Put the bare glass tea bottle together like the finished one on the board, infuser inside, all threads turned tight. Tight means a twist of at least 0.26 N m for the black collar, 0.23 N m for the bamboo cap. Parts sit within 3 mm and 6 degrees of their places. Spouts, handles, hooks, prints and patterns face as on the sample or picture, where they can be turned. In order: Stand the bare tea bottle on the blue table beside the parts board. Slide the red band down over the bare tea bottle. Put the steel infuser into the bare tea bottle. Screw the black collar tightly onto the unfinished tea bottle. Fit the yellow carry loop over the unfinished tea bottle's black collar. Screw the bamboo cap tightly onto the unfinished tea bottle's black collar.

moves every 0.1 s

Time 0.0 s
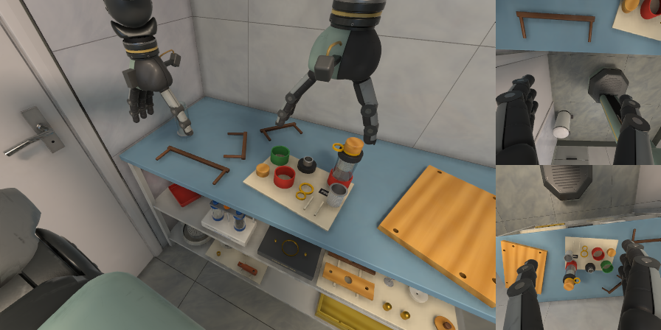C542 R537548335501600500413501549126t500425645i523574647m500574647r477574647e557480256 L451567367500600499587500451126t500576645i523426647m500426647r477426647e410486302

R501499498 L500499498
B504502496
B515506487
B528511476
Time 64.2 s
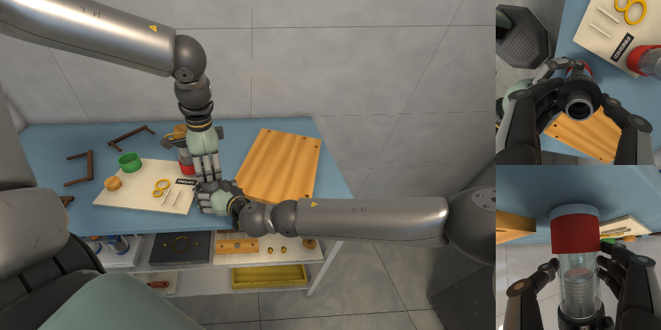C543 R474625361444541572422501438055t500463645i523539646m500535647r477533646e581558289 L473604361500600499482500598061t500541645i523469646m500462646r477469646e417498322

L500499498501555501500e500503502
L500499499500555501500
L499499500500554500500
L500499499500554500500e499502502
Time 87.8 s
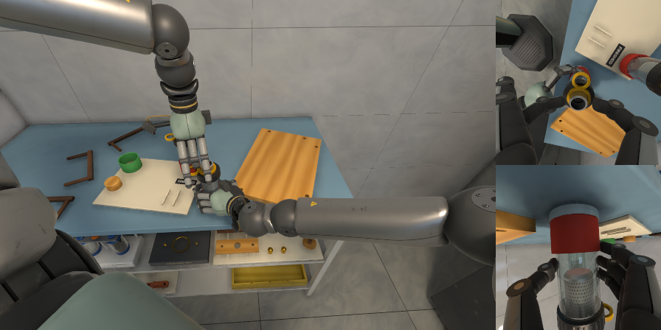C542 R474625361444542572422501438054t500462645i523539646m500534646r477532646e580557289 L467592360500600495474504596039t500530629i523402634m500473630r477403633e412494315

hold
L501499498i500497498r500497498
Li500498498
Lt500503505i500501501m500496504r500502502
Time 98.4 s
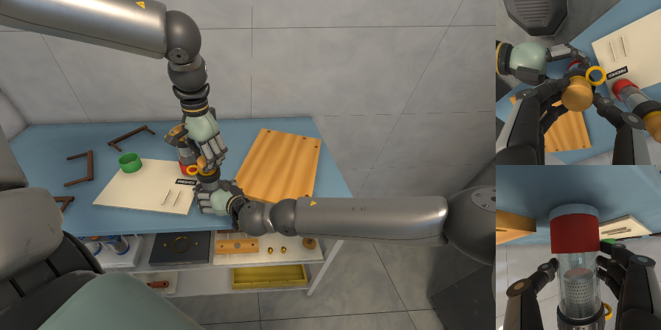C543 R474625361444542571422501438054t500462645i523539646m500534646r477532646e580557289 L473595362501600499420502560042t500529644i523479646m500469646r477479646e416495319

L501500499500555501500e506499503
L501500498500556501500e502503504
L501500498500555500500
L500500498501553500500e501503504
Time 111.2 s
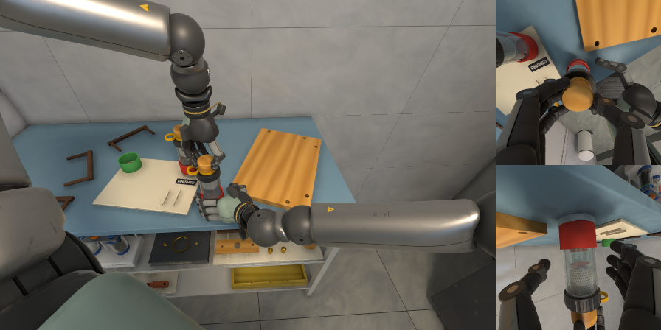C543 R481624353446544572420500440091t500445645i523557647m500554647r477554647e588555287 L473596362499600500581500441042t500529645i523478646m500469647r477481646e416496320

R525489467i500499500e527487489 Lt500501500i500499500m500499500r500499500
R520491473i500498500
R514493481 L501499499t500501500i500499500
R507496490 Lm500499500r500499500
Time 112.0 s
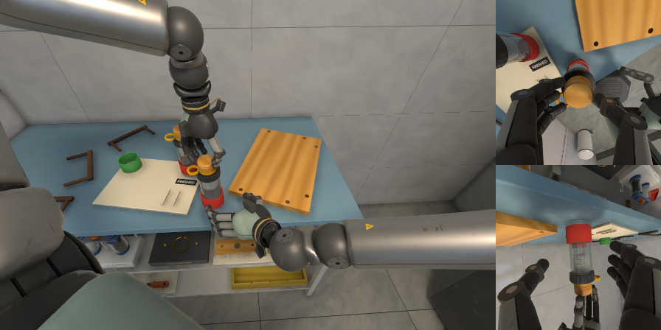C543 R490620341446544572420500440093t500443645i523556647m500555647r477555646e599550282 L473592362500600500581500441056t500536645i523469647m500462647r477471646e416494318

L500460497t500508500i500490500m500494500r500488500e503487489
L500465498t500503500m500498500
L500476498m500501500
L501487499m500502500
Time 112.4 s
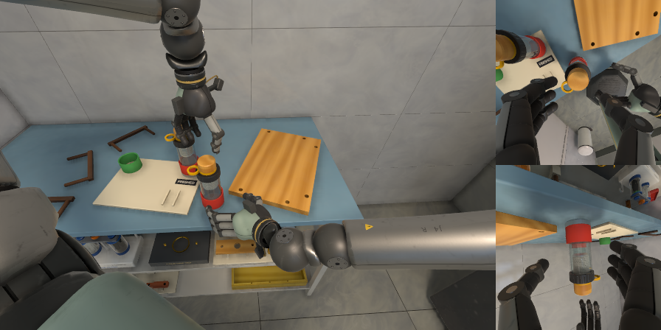C542 R490620341446543572420500440093t500443645i523556647m500555647r477555646e599550282 L473579362500600500581500441069t500544645i523460647m500457647r477459646e416490313

hold
hold
hold
L500499498
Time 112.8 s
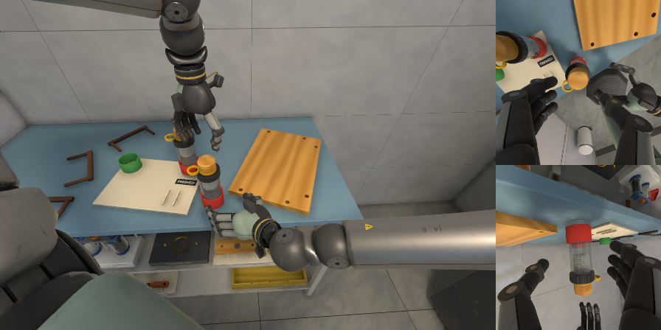C542 R490620341446544572420500440093t500443645i523556647m500555647r477555646e599550282 L473577362500600500581500441067t500543645i523460647m500458647r477459646e416489313

hold
hold
hold
hold
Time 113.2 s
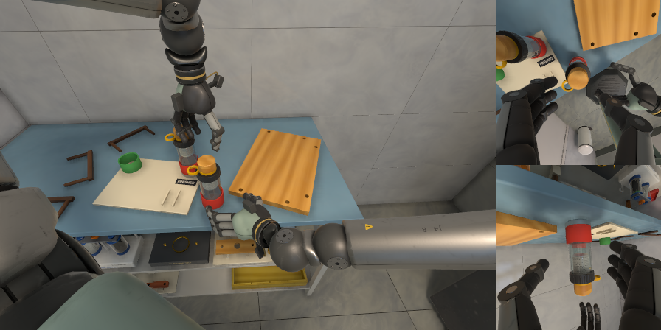C542 R490620341446544572420500440093t500443645i523556647m500555647r477555646e599550282 L473577362500600500581500441067t500543645i523460647m500458647r477459646e416489313

hold
hold
hold
hold
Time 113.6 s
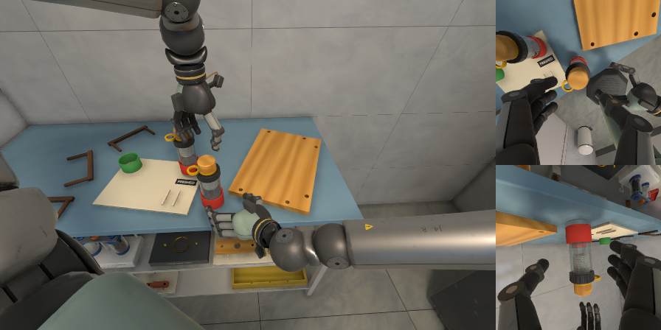C542 R490620341446544572420500440093t500443645i523556647m500555647r477555646e599550282 L473577362500600500581500441067t500543645i523460647m500458647r477459646e416489313

done
